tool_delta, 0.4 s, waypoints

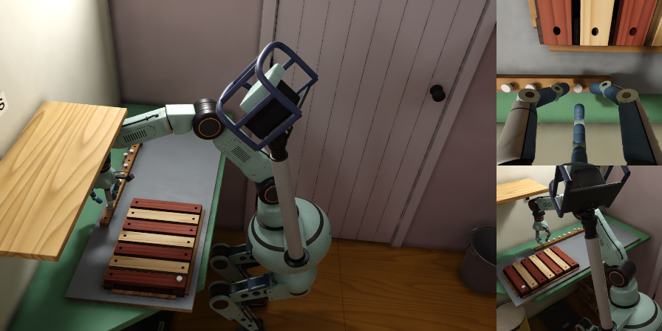R -404 1182 1153, 1 100 -1, -55 0 -83, 36, tips 0 -26 146, 23 13 146, -23 13 146. Base. Camera 1262, 4 65 76, 100 -6 0

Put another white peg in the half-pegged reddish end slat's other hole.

R497500503500499500501t500499500i501500500m500500500 B500500500
